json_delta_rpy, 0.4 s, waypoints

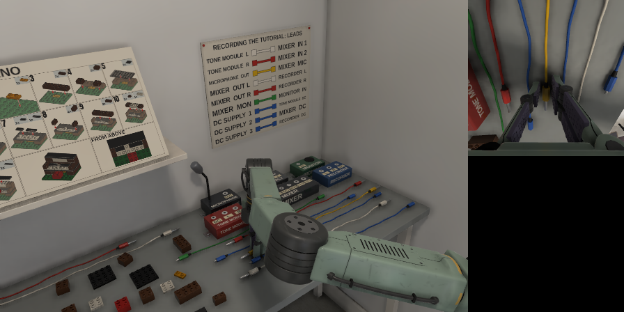R 782 24 20, 0 11 -99, -98 20 3, 21. Base. Camera 226 595 706, 66 -61 -43, -70 -71 -8

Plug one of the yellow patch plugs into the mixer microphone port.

{"arm": {"position": {"x": 0.0, "y": -0.1, "z": 0.0}, "rotation": {"roll": 0.0, "pitch": 0.1, "yaw": 0.0}, "grip": 0.06}, "base": {"forward": 0.0, "left": 0.2, "turn_left": 0.0}}
